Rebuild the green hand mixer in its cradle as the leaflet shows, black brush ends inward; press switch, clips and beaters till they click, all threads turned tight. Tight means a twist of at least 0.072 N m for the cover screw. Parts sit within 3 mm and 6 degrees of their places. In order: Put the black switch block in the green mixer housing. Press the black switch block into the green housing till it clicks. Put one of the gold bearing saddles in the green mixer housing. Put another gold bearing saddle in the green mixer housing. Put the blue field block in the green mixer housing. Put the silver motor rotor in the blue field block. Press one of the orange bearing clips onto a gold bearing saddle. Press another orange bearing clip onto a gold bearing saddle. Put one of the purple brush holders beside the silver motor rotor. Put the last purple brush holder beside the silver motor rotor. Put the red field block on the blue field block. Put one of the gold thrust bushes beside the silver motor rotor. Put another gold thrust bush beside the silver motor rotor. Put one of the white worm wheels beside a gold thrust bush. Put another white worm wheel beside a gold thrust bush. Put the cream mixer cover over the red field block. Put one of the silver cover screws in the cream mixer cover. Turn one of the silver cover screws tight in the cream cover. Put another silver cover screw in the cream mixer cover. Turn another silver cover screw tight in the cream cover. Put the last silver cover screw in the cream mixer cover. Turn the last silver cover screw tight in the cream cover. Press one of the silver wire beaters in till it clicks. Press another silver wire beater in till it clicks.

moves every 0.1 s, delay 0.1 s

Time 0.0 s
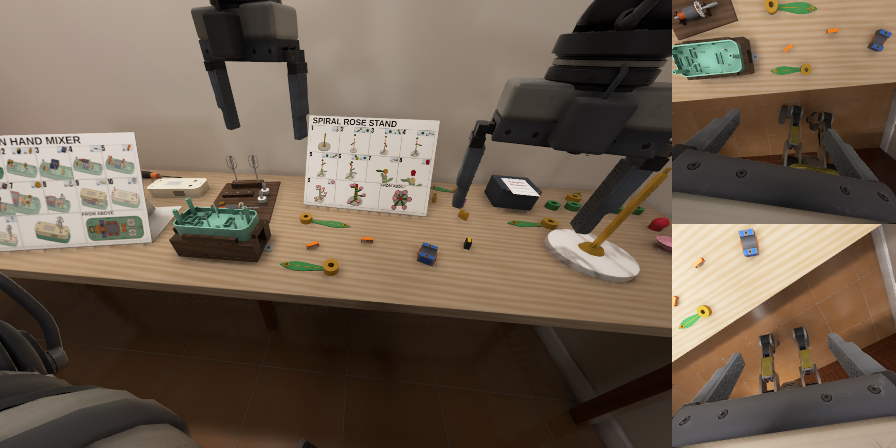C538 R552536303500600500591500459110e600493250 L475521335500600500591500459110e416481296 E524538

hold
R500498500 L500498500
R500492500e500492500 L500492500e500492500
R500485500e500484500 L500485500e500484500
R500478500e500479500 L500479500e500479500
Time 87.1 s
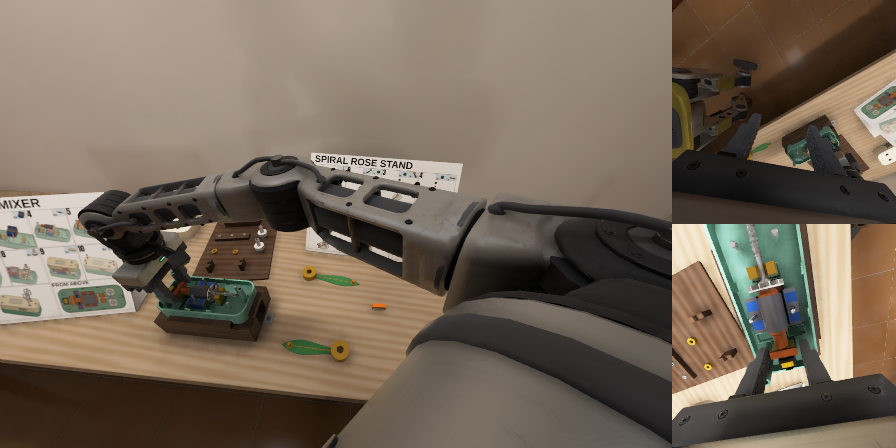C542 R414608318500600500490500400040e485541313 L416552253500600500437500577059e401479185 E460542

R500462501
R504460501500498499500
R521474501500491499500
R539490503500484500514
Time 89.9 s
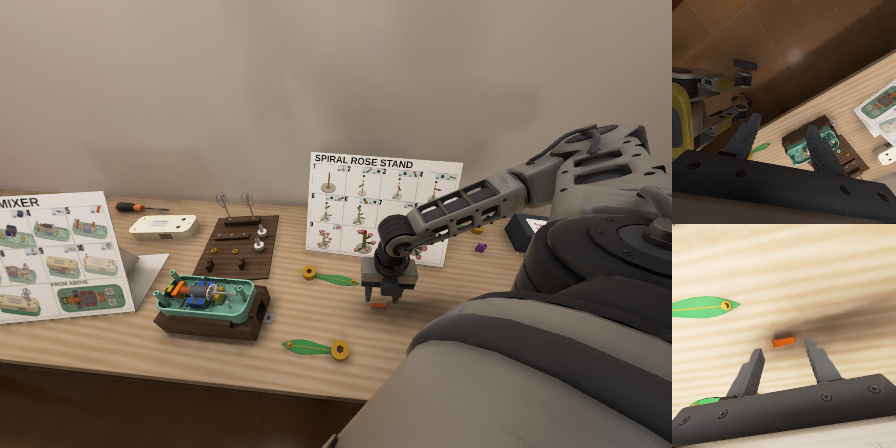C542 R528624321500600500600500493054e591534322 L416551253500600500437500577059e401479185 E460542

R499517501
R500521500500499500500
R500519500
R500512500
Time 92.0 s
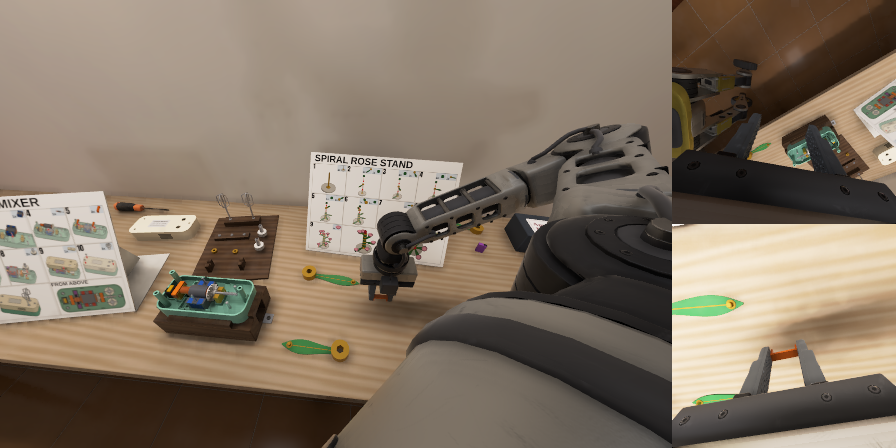C542 R527620322500600500600500493033e591534322 L416551253500600500437500577059e401479185 E460542

R455472497500523500500e463498529
R444479496500527499500e446497538
R442483496500529500500
R443484496500530500500
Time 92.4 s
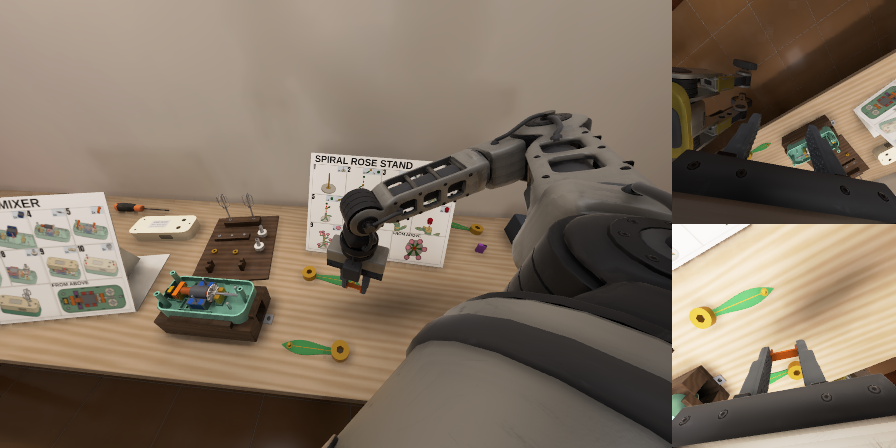C542 R508609320501600500592500460033e579533331 L416552253500600500437500577059e402479185 E460542

R443483496500530501500
R442483496500529501500
R442483497500529501500
R442483497500530500500
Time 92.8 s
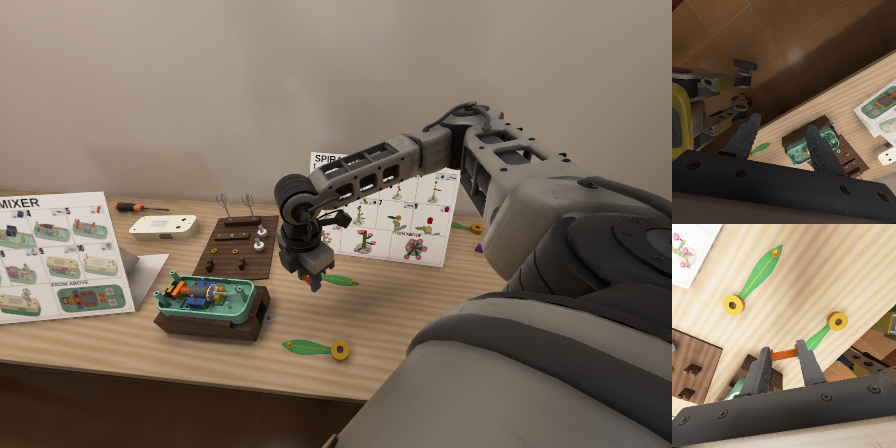C542 R483601319500600500566500425033e553532340 L416551253500600500437500577059e401479185 E460542

R442483496500530500500
R443483496500529501500e447492495
R443483496500529501500
R442483496501529501500
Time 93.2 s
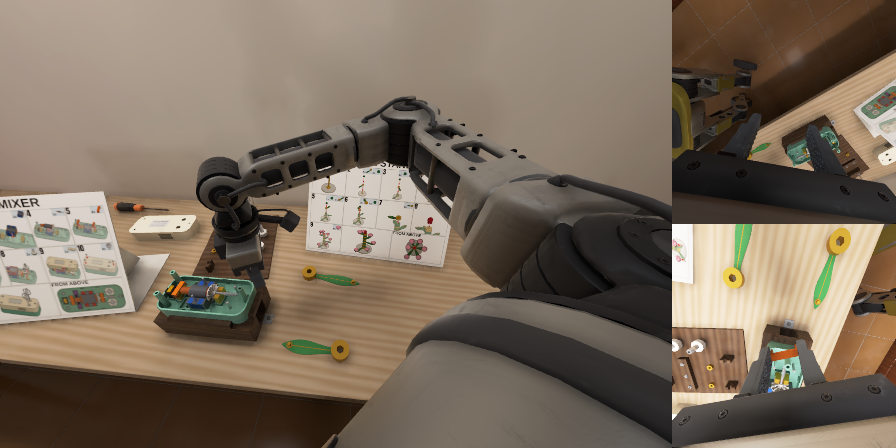C542 R458594317500600500528500404033e529530340 L416551253500600500437500577059e402479185 E460542

R445487496501528500500
R461507498500520500500
R478527499500511501500
R492534501500505501500
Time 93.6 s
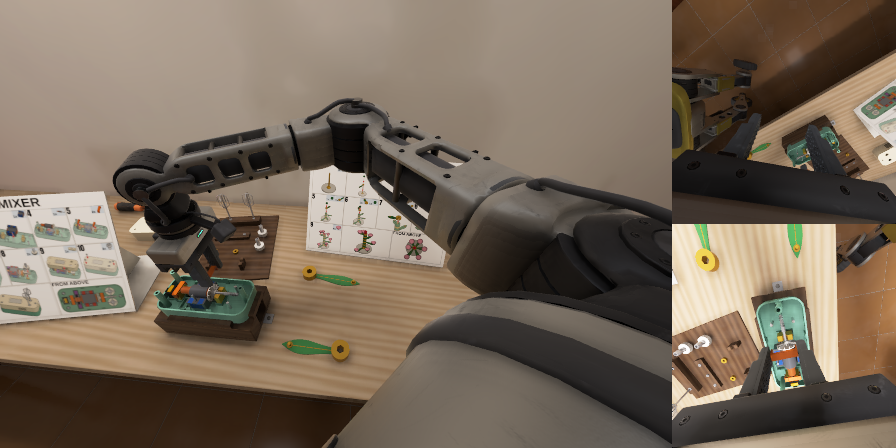C542 R438593316501600499493500400033e509530333 L416551253500600500437500577059e402479185 E460542

R499528501
R501516501
R501506500
hold
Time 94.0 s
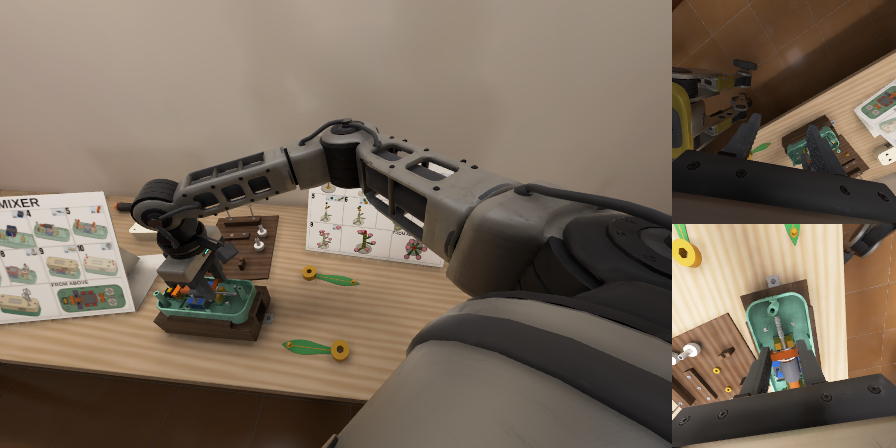C542 R437603316500600500490500400033e506536332 L416551253500600500437500577059e401479185 E460542

hold
R500505500
R500509500
R500510500
R500509500
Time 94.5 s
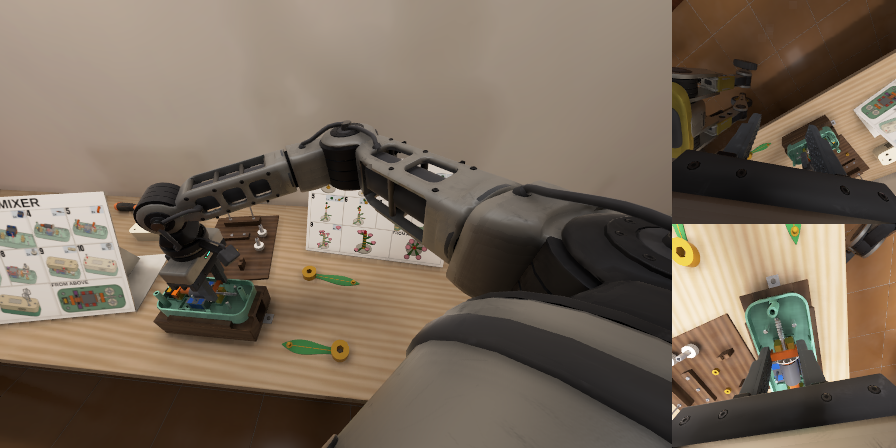C542 R437605316500600500491500400033e506537332 L416551253500600500437500577059e401479185 E460542

R500509500
R500508500
R500507500
R500509500
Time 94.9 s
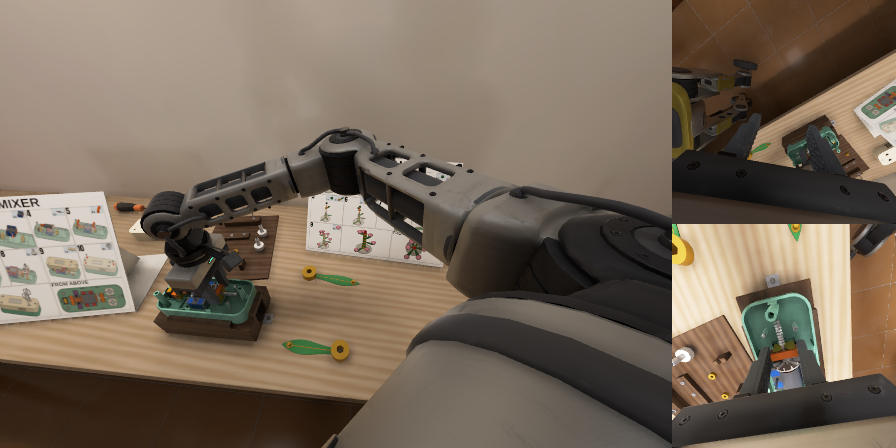C542 R437608316500600500491500400033e506538331 L416551253500600500437500577059e401479185 E460542

R500509500500500500500
hold
hold
R500504500
R500501500500500500510
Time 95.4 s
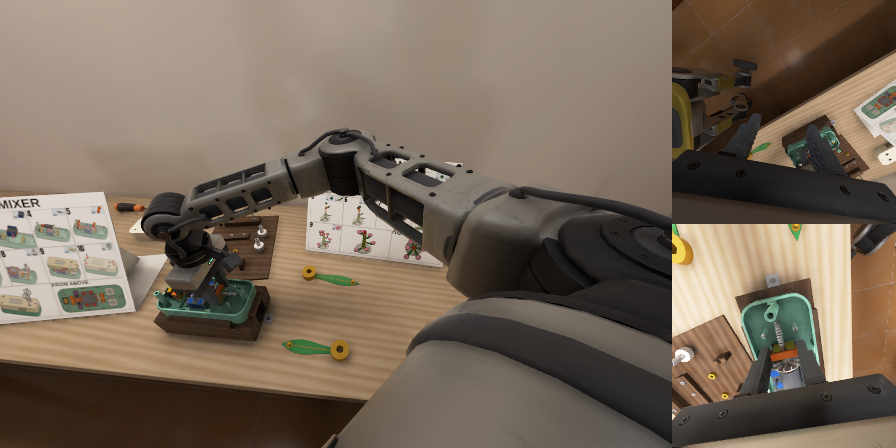C542 R437608316500600500491500400033e506539331 L416551253500600500437500577059e401479185 E460542

R500500500500500500507
hold
hold
R500498500
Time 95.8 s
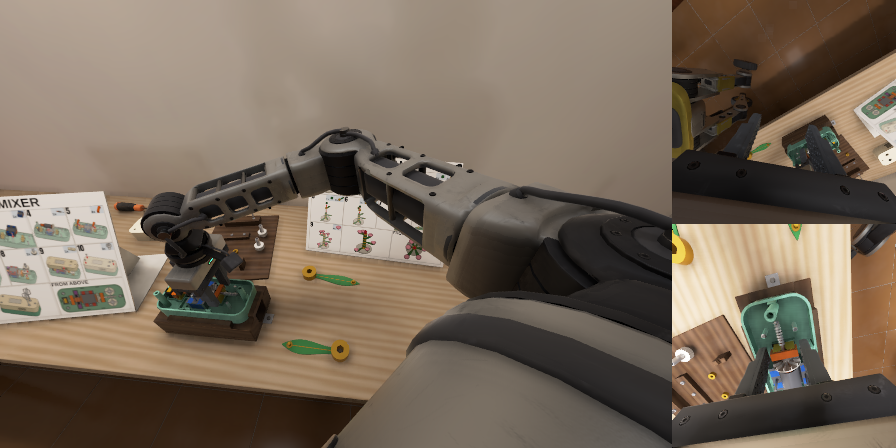C542 R437608316500600500491500400040e506539331 L416551253500600500437500577059e401479185 E460542

R500487500
R500473500
R500462501
R505459502
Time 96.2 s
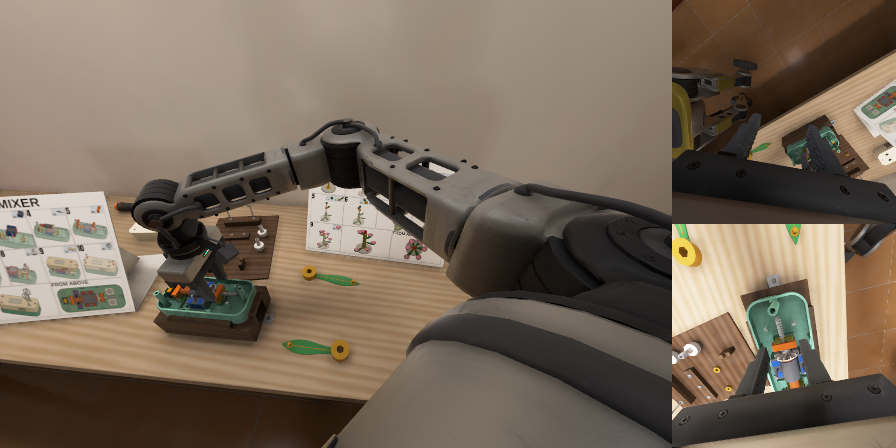C542 R437601316500600500491500400040e507536332 L416551253500600500437500577059e401479185 E460542

R523469507500502500500
R543483513500503500494
R555493517500504500500
R559499518500504500500
